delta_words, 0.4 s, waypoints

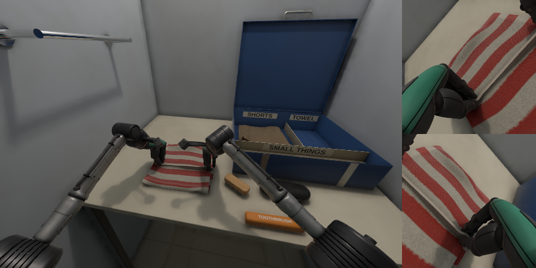R 26 414 458, -1 100 1, -10 -1 100, 0, tips 15 33 125, 21 49 125, 7 47 125, -12 46 121, -27 88 110. L -171 416 486, 0 100 0, -41 0 -91, 0, tips 17 -38 125, 21 -49 125, 3 -48 125, -12 -47 122, -28 -49 109. Base. Head 0 15. Camera 444, 0 50 86, 100 0 0

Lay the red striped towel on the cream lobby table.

R right 2 away 7 tipaway 1 open 20t500491499i500522501m498523501r498528502l500493500 L right 1 away 8 tipaway 1 open 18t499513499i500479501m500478501r499472501l498474501 B500500500
